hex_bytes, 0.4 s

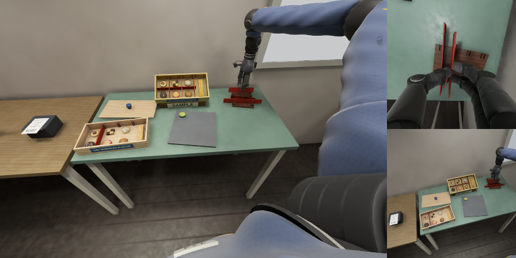R 312 522 871, 1 100 -5, 1 5 100, 0, tips 0 -10 176, 15 10 177, -15 9 178. Base. Camera 632, 0 72 69, 100 0 0

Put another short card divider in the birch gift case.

B514B08227D07EE576FEF800800800800800800800800800800800800
